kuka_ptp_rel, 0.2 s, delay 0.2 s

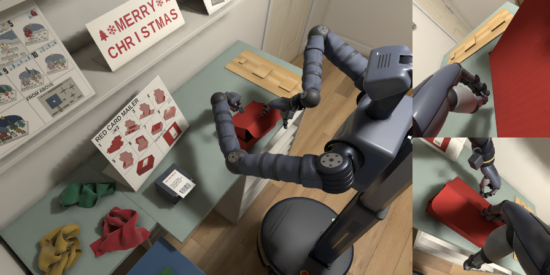R joints 101 19 -100 136 60 -98 122, 378 -25 1018, 2 0 -100, 100 -8 2, 96, tips 15 -9 124, 21 103 125, 4 102 125, -13 103 122, -28 102 104. L joints 64 15 -66 65 94 -59 -50, 598 -49 917, 2 -17 -98, -9 98 -18, 0, tips 15 -44 124, 24 -52 125, 6 -52 125, -10 -41 61, -22 -41 55. Torso joints 717. Base. Camera 82 852 2033, 37 -48 -79, -79 -61 0

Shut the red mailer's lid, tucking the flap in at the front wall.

R: PTP_REL {A1 -0.12, A2 -0.01, A3 0.12, A4 -0.16, A5 0.29, A6 0.03, A7 -0.09}
L: PTP_REL {A1 -0.06, A2 0.06, A3 -0.01, A4 0.40, A5 0.15, A6 -0.42, A7 0.08}
